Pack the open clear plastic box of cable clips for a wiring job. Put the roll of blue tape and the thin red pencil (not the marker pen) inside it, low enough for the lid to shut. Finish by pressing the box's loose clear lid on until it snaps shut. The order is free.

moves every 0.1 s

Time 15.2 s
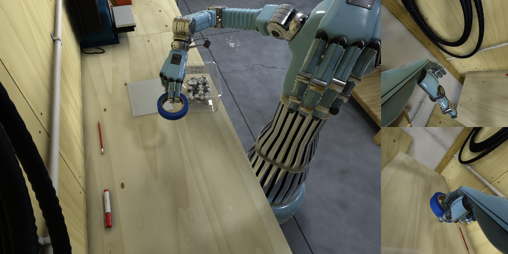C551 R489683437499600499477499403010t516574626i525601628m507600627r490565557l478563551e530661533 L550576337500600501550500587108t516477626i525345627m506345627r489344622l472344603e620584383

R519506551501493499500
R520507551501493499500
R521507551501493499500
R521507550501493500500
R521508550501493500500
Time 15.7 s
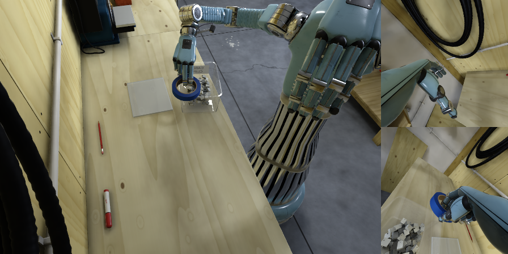C551 R500687465499600500489499401010t516574626i525601628m507600627r490565557l478563551e551668546 L550576337500600500549500587108t516477626i525345627m506345627r489344622l472344603e620584383

R521508551501493499500
R520508551501494499500
R520508550500494499500
R519507547500494499500t502516494i499487495
R512504530501496499500
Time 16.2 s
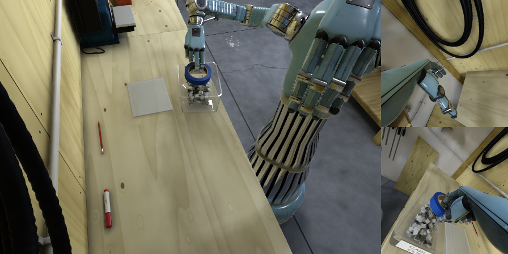C551 R510692491499600499500499400010t516574626i526600627m507600627r490565557l478563551e570670552 L550576337500600500550500587108t516477626i525345627m506345627r489344622l472344603e620584383

R505501510
hold
R500499500
R500501501
R500509501500499500500
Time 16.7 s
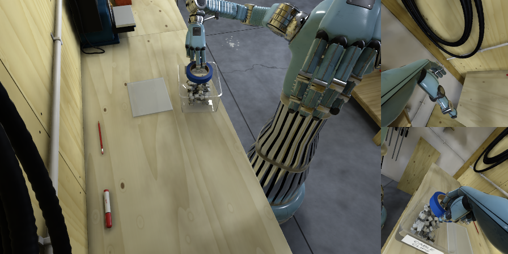C551 R510693492500600500501500400010t516573626i526600627m507600627r490565557l478563551e571670553 L550576337500600500549500587108t516477626i525345627m506345627r489344622l472344603e620584383

R500518501
R499520501
R500518501
R501517500
R500515500
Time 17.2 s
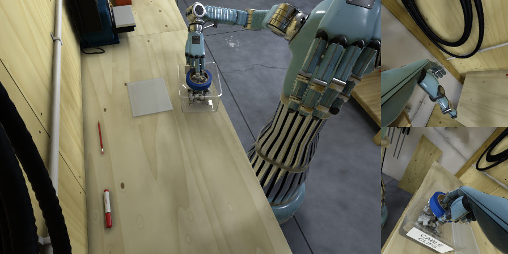C551 R510703492500600500501500400010t516573626i526600627m507600627r490565557l478563551e573674551 L550576337500600500549500587108t516477626i525345627m506345627r489344622l472344603e620584383

R500509500
hold
Rt503517493i497489496m498487494
hold
hold
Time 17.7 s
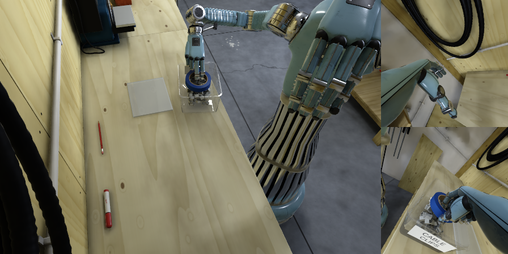C551 R510705492500600500501500400010t516573626i525600627m506600627r490565557l478563551e574675550 L550576337500600500549500587108t516477626i525345627m506345627r489344622l472344603e620584383

hold
R501500500
R501503500
R501505500
R500505500e501499501
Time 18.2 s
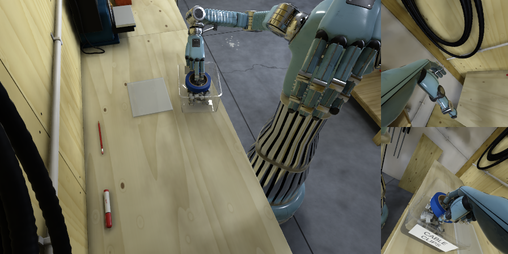C551 R510706492500600500501500400010t516573626i525600627m506600627r490565557l478563551e574676550 L550576337500600500549500587108t516477626i525345627m506345627r489344622l472344603e620584383

R500505500
R500505500
R501505500
R501505500
R500506500
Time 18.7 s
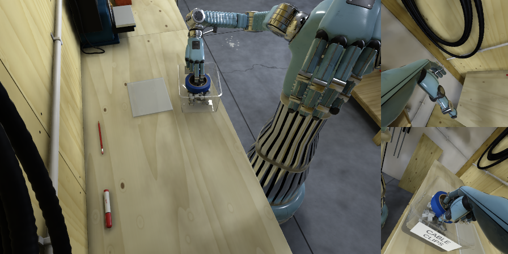C551 R510709492500600500501500400011t517573627i525600627m506600627r490565557l478563551e575676550 L550576337500600500549500587108t516477626i525345627m506345627r489344622l472344603e620584383

R500506500
R500499500
hold
R500500500
hold
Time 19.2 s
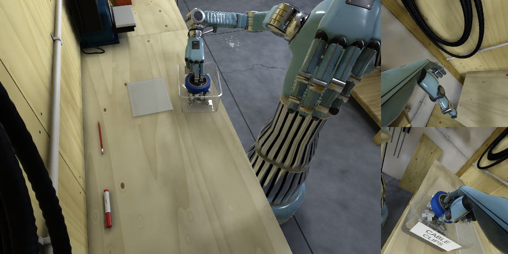C551 R510709492500600500501500400011t517573627i525600627m506600626r490565557l478563551e574676550 L550576337500600500549500587108t516477626i525345627m506345627r489344622l472344603e620584383

hold
hold
Rt501510497i499494498m500493497
Rt500501500i500499500m500499500
Rt500498500i500502500m500502500
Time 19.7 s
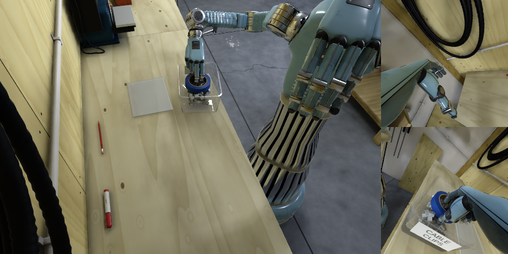C551 R510709492500600500501500400012t516571627i525600627m506600627r490565557l478563551e574676550 L550576337500600500549500587108t516477626i525345627m506345627r489344622l472344603e620584383

Rt500496500i500504500m500504500
Rt500495501i500509500m500510500r500500502l500500502
Rt500491498i500511500m500511500r500499506l501499505
Rt501499498i501507500m500507500r500499505l502498508
Rt501502497r500499509l501499504
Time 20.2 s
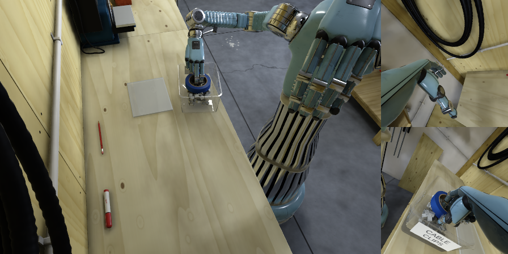C551 R510709492500600500501500400030t517565625i525612627m506611627r490564563l479561557e574676550 L550576337500600500549500587108t516477626i525345627m506345627r489344622l472344603e620584383

Rt500503500r500500505l502498505
Rt499499502r500501505l501499504
Rt499501500r500500503
Rt500502498r500500503l501500502
Rl501501502
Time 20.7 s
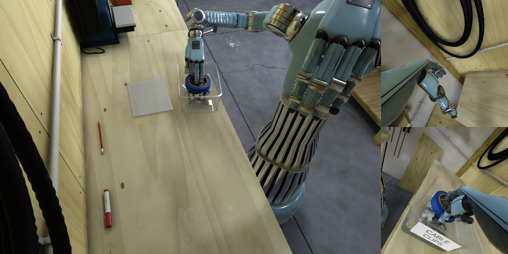C551 R510709492500600500501500400028t516567627i526611627m506611627r491563570l479560562e574676550 L550576337500600500549500587108t516477626i525345627m506345627r489344622l472344603e620584383

Rt500500499r500500502
hold
R500490500t500489501i500510500m501511500
R500470500t500483502i500516501m501516501
R495458496500502500500i500514500
R485460488500506500500m500507500
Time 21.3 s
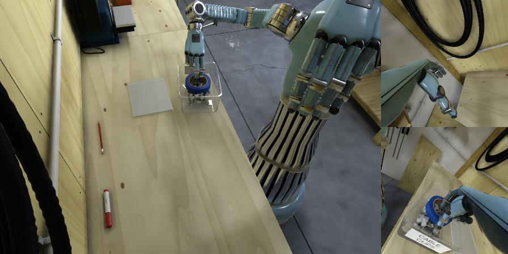C551 R509698492500600500500500400055t516554628i526625628m507625628r491563571l479561563e572672552 L550576337500600500549500587108t516477626i525345627m506345627r489344622l472344603e620584383

R474469480500510500500t500497500
R465480474500513500500
R461487472500515500500
R460489471499516500500
R460489470499516501500
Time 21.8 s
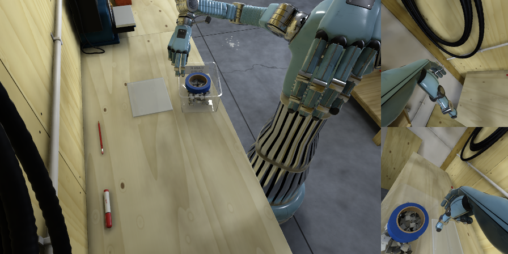C551 R491687478501600501476501403060t516551628i526627627m507627627r491563571l479561563e556666550 L550576337500600500549500587108t516477626i525345627m506345627r489344622l472344603e620584383

R459490470500516502500
R459491470500516502500
R459493470499517501500
R460496470499517501500
R460499469500517501500e470486482
